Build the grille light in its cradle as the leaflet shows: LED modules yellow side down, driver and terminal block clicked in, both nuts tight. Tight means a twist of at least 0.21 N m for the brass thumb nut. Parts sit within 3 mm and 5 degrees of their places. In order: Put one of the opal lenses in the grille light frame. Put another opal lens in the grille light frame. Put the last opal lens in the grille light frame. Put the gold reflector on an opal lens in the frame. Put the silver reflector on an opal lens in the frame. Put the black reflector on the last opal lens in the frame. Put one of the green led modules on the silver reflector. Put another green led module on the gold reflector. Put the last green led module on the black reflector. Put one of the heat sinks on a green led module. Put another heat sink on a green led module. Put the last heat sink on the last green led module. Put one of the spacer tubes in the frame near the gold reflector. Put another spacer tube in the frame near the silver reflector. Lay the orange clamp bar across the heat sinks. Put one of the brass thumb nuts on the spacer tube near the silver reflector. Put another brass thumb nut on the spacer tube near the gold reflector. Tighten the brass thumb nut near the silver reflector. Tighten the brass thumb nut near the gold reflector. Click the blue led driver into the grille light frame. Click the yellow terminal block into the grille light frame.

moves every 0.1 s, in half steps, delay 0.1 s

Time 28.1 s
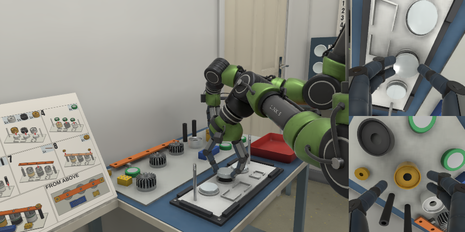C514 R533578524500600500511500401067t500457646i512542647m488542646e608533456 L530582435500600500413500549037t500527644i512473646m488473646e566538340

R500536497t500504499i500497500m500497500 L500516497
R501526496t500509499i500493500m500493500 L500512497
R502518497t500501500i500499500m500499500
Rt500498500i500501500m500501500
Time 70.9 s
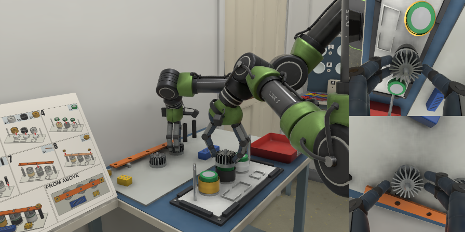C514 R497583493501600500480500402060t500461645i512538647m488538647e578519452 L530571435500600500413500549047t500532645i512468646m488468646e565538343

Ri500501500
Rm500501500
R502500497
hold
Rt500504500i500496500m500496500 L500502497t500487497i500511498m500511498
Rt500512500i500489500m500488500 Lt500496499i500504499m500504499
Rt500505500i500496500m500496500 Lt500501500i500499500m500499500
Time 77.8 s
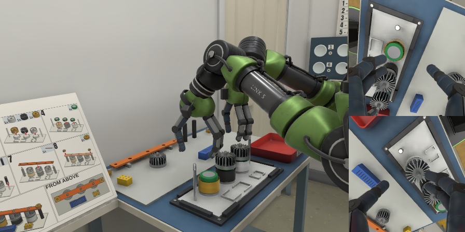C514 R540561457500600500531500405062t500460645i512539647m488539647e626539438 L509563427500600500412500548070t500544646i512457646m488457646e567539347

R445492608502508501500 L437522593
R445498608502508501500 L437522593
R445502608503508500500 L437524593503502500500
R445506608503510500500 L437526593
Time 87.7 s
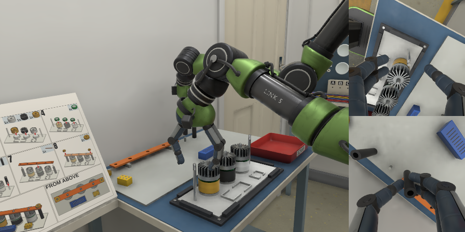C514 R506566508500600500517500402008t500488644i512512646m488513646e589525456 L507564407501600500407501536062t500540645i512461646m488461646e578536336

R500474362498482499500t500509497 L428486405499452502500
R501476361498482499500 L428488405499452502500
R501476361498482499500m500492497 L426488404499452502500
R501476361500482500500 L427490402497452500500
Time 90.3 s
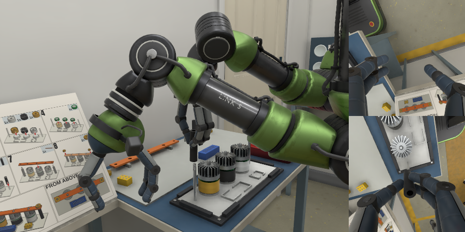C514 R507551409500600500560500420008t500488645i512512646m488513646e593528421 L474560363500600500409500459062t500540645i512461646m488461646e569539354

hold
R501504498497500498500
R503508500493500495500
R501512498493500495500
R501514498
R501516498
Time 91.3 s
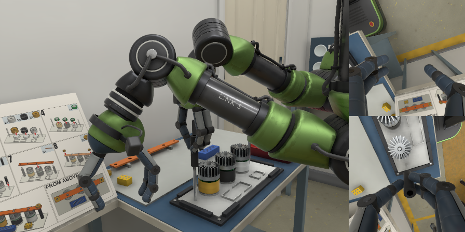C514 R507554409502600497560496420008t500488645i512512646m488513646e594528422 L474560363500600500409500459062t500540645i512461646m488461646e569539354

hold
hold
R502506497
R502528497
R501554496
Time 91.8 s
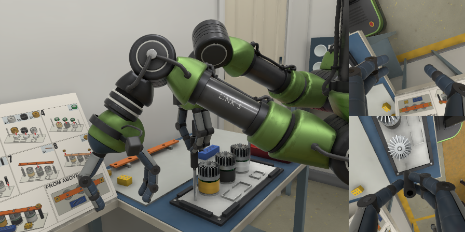C514 R507555409502600497559496420008t500488645i512512646m488513646e594528423 L473560363500600500409500459062t500540645i512461646m488461646e569539354

R501574498
R501578498
R501580498
R501576496
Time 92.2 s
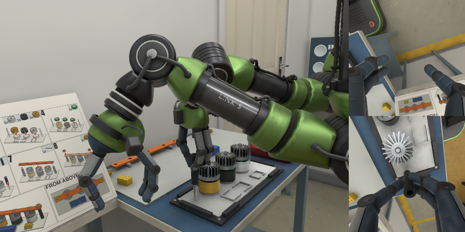C514 R507567409503600497559496420008t500488645i512512646m488513646e596530424 L474560363500600500409500459062t500540645i512461646m488461646e569539354

R502558497
R501536498t500506498i500495498m500493497
Rt500505498m500494497
hold
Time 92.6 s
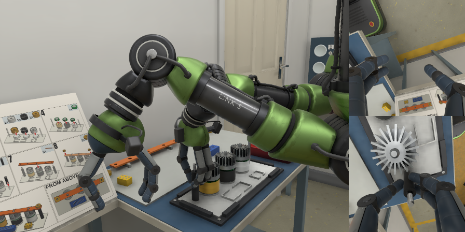C514 R507576409503600497559496420007t500488645i512512646m488512646e598531424 L473560363500600500409500459062t500540645i512461646m488461646e569539354

hold
Rm500494498
R501502496
Rt500504499i500497499m500495499 Lt500497500i500504500m500504500
Rt500501500i500499500m500498500 Lt500496500i500503500m500503500
Rt500499500i500501500m500501500 Lt500498500i500503500m500503500
Rt500498500i500502500m500502500 Lt500496500i500503500m500503500
Rt500497500i500503500m500504500 Lt500500501i500501500m500501500
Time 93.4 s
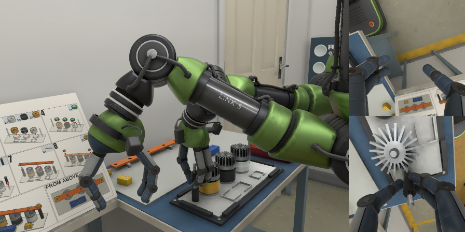C514 R507577409502600497559496420009t500487645i512512646m488513646e598531424 L474560363500600500409500459057t500537645i512463647m488463646e569539354

Rt500496500i500505500m500505500
Rt500491500i500509500m500509500 Lt500501500
R501500498i500508500m500506500
Rm500504500
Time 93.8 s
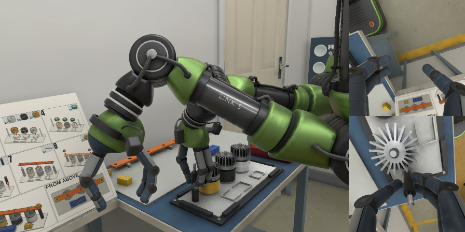C514 R507577409502600497559496420019t500482645i512517646m488518646e598531424 L473560363500600500409500459055t500537646i512464647m488464646e569539354

Rm500502500
hold
R500492497
R500480497 L500502497
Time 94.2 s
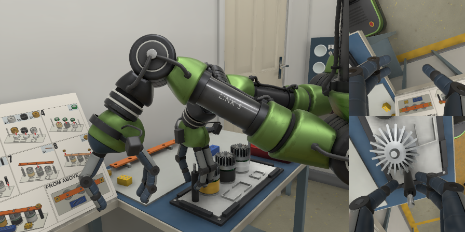C514 R507576409502600497559496420029t500476645i512523646m488523646e598531424 L474560363500600500409500459055t500536645i512464647m488464646e569539354

R500454497500502500500 L500504507500504500500
R501430498500504500500 L501506523500508500500
R502404504500508500500 L503508551501516498500
R503392517500510500500 L506510578501522498500
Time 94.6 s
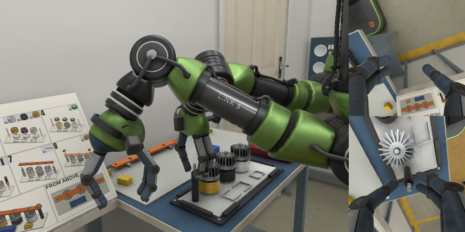C514 R507567409502600497558496419030t500476645i512523646m488523646e597530424 L473561366500600500407500462055t500537645i512464647m488464646e569539354

R505406548503512500500 L508514603501528498500
R508434579503512500500 L509516619500532500500
R510470607501512498500 L507518628500532500500
R510496620501514498500 L508516631501532498500
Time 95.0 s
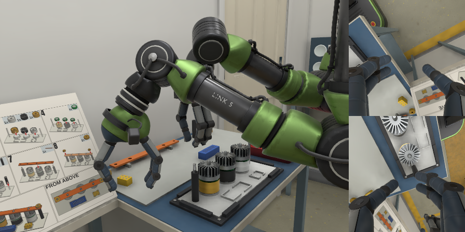C514 R508552419501600497552497415030t500476645i512523646m488523646e594529425 L474563385501600499402501479055t500537645i512464647m488464646e566539353

R511510626503514500500 L510516632501532498500
R511514626503514500500 L508516631501532498500
R510514627502514501500 L509516629501532498500
R510514627502514501500 L508516631504532498500
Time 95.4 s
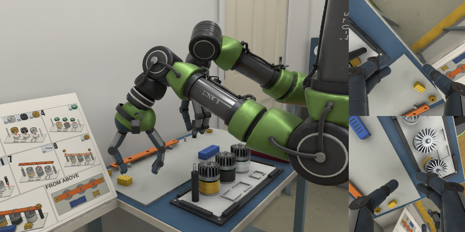C514 R510553442502600497545497411030t500476645i512523646m488523646e597531433 L476565408501600498400501498055t500537645i512464647m488464646e559539357

R512516629503514500500 L508516631504532498500
R513514627503512500500 L508516631501532498500
R512514629503512500500 L508516631501532498500
R512514629503514502500 L508514631501534498500
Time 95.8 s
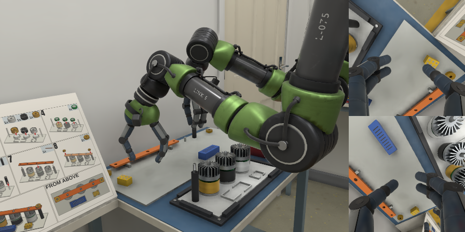C514 R511555466501600497537497407030t500476645i512523646m488523646e598532440 L477568432502600497402503518055t500537645i512464647m488464646e552538366

R510514627503514502500 L509514629503534500500
R511512626503514502500 L509514629503532500500
R511512626503514500500 L509516629502532497500
R513512627503514500500 L508516631502532497500
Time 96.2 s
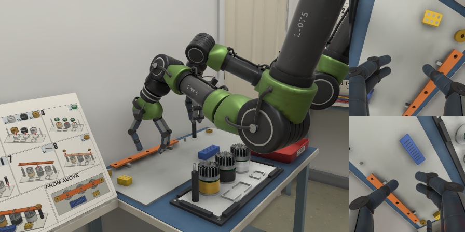C514 R513558489500600498529498404030t500476645i512523646m488523646e598531448 L478571456503600497407504537055t500537645i512464647m488464646e545534379

R510512627503514500500 L506518629501532498500
R512514629502514501500 L507520625503532500500
R510512627503512502500 L508522616503530500500
R513514624503512502500 L507524601504530498500
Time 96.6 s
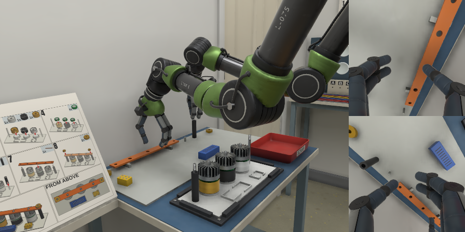C514 R514560512501600498521498402030t500476645i512523646m488523646e595528456 L479574480503600496416505555055t500537645i512464647m488464646e539527394

R510516610503512502500 L505522572504524498500
R510520590502514501500 L503520541503516500500
R506524558503510500500 L501514516
R505522531503508500500
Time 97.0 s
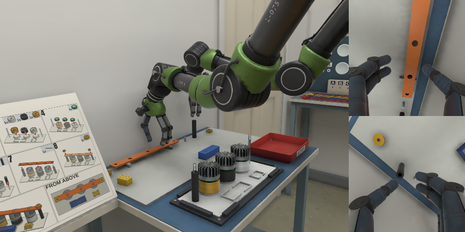C514 R516563532500600499513499401030t500476645i512523646m488523646e591524465 L480578493504600496425505566055t500537645i512464647m488464646e535520404

R503516510
hold
hold
hold
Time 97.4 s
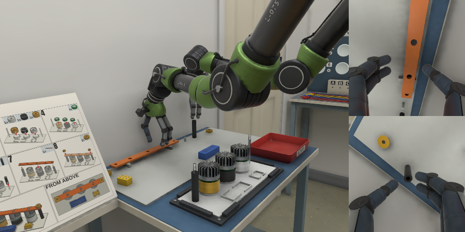C514 R516566535500600500511500401030t500476645i512523646m488523646e591523467 L480579493504600497425505566055t500537645i512464647m488464646e535520405

hold
R498522496t500501500m500499500
R496544495502498501500t500504499i500497499m500497499
R498560496t500501500i500499500m500499500
R501560496t500504499i500497499m500497499
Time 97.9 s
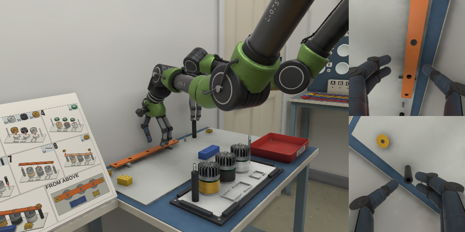C514 R516569535500600500511500401028t500477645i512522646m488522646e591523467 L480579493504600497425505566055t500537645i512464647m488464646e535520404

R502542497t500501501i500498501m500498501
R502524497t500502500i500499500m500498500
Rt500500501i500499501m500499501
hold
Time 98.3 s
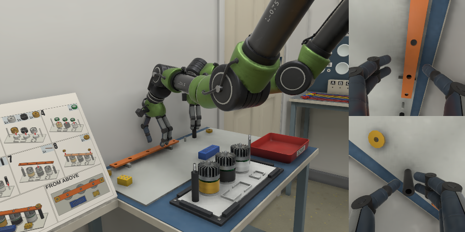C514 R515578535500600500512500401023t500480645i512520646m488520646e592524467 L480579493504600497425505566055t500537645i512464647m488464646e535520404

R501500496
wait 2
Rt500506500i500495500m500494500
hold
Rt500506500i500494500m500494500
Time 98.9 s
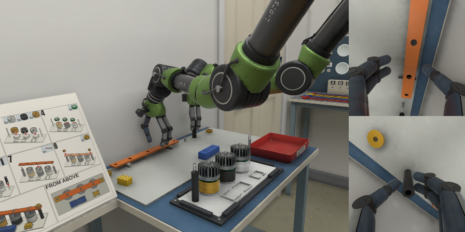C514 R515578535500600500512500401021t500481646i512519647m488519647e592524466 L480579493504600497425505566055t500537645i512464647m488464646e535520404

Rt500505500i500494500m500494500
Rt500503499i500498499m500497499
Rt500506497i500495498m500495498
Rt500510495i500493496m500493496
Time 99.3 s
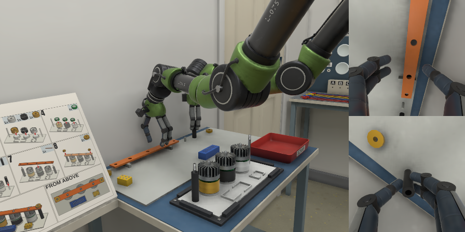C514 R515578535499600500512500401010t500486646i512514647m488513647e592524466 L480579493504600497425505566055t500537645i512464647m488464646e535520404

Ri500492497
R501494498t500510496i500491497m500493497
R501482498t500508497i500492497m500495498
R506462487500498500500t500506498i500494498m500497499
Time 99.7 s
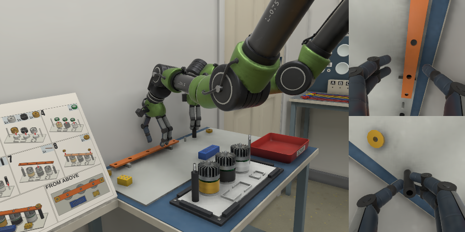C514 R515578535500600500512500401007t500488644i512514646m488511646e592524467 L480579493504600497425505566055t500537645i512464647m488464646e535520404

R515446469500494500500
R527440441500486500500m500496499
R541446414501478498500i500493498
R548456397501470498500t500508497i500492497m500495498
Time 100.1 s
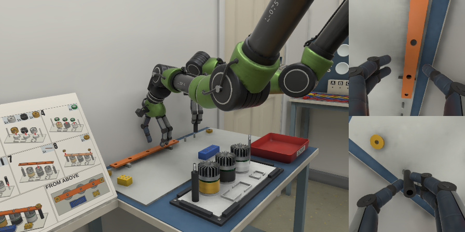C514 R517570531499600500515500401008t500488645i512514646m488512646e595526464 L480579493504600497425505566055t500537645i512464647m488464646e535520404

R554462389498466499500t500509497i500491497m500494498
R554466386498464499500m500493498
R555466387498464499500
R554468386500464497500
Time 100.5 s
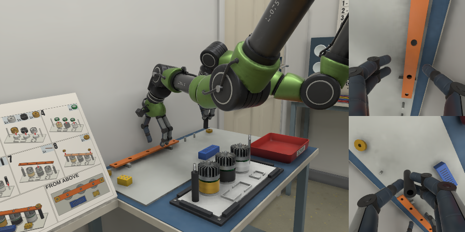C514 R527562512499600501534501406007t500488645i512514647m488511646e607533453 L480579493504600497425505566055t500537645i512464647m488464646e535520405

R554468386498464499500
R554470386498462499500
R554470386498462499500
R554472386500462497500
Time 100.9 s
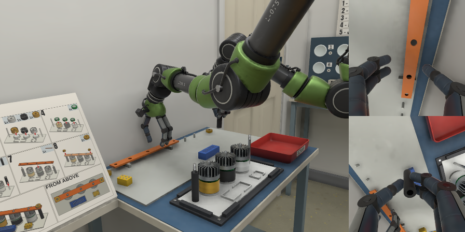C514 R536556493499600501554501416007t500488645i512514647m488511646e619538445 L480579493504600497425505566055t500537645i512464647m488464646e535520405

R555472385498464499500
R553476388498464499500
R550482391498464499500
R543490408498470499500
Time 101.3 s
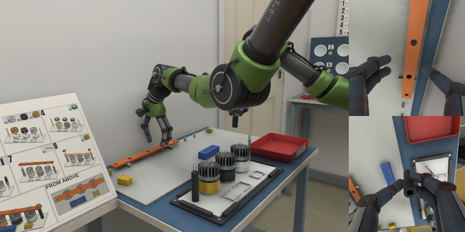C514 R546551474499600501571501430007t500488645i512514647m488511646e632539439 L480579493504600497425505566055t500537645i512464647m488464646e535520405

R531500432498478499500
R517506458498486499500
R508508479t500507497m500495498
Rt500505498i500493497m500497498
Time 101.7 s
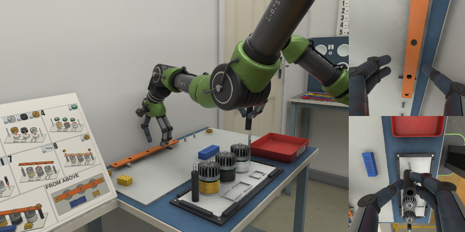C514 R552549461500600501581501441007t500488645i512514647m488511646e641539437 L480579493504600497425505566055t500537645i512464647m488464646e535520405

hold
hold
hold
hold
